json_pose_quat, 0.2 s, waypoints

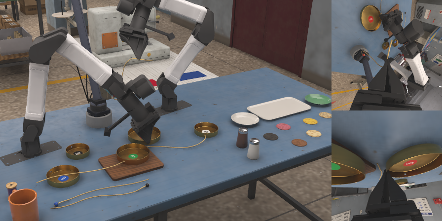R 254 45 18, 22 54 -81, -92 40 1, 2. L 98 125 271, 34 -62 -71, 50 -52 69, 0. Camera 1367 -749 782, -71 56 -43, 61 79 1
{"right": {"position": [0.254, 0.045, 0.018], "rotation": [0.253, -0.522, 0.797, 0.171], "gripper": 0.002}, "left": {"position": [0.098, 0.125, 0.271], "rotation": [0.376, 0.870, 0.312, 0.061], "gripper": 0.000}}

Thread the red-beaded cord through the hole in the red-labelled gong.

{"right": {"position": [0.254, 0.044, 0.018], "rotation": [0.251, -0.522, 0.797, 0.170], "gripper": 0.000}, "left": {"position": [0.084, 0.123, 0.261], "rotation": [0.380, 0.868, 0.315, 0.051]}}
